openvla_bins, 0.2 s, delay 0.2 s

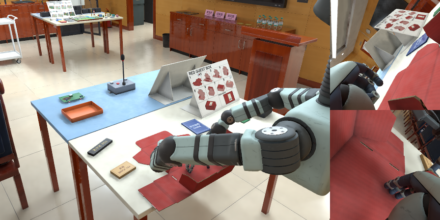R 156 270 1324, -1 94 35, -93 12 -35, 81, tips 13 -9 104, 18 88 105, 3 88 105, -11 89 102. L 6 197 1342, 4 51 86, -11 86 -50, 30, tips 13 -10 91, 13 -68 91, 5 -37 63, -8 -34 56. Base. Camera 1629, 2 -89 -45

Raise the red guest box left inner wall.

128 128 128 128 128 128 255 128 128 128 128 128 128 128 129 128 128 128 128 121 132 100 128 135 132 93 128 128 128 128 128 128 128 128 128 128 128 128 128 128 128
